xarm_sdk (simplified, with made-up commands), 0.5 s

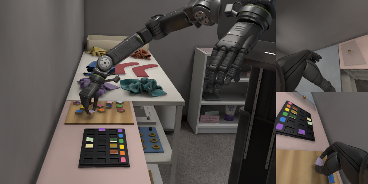R 353 -539 43, 0 0 -100, 97 25 0, 12, tips 13 21 104, 13 55 105, 6 36 55, -8 34 50, -18 33 45. L 465 121 360, 0 0 -100, -100 0 0, 81, tips 13 10 103, 18 -89 104, 3 -90 105, -11 -90 102, -24 -88 86. Base. Camera 967 425 519, -64 -70 -32, -75 66 5
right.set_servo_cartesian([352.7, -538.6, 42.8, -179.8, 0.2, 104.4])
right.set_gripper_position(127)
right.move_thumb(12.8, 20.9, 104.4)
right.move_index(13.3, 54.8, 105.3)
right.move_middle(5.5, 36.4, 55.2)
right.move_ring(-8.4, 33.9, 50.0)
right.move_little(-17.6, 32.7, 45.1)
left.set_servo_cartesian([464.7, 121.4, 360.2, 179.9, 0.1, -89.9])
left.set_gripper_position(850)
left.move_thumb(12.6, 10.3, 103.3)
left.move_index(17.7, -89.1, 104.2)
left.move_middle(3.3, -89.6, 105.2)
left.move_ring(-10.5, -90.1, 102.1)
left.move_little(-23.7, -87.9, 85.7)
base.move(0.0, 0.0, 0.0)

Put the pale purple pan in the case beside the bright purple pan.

right.set_servo_cartesian([395.9, -470.6, 44.0, -180.3, 0.0, 128.7])
right.set_gripper_position(0)
right.move_thumb(12.9, 30.5, 102.0)
right.move_index(14.5, 45.3, 102.6)
right.move_middle(5.5, 37.4, 53.1)
right.move_ring(-8.1, 34.9, 47.3)
right.move_little(-17.6, 33.6, 43.5)
left.set_servo_cartesian([464.7, 121.4, 360.2, 179.8, 0.1, -89.9])
base.move(-0.1, 0.1, 0.0)
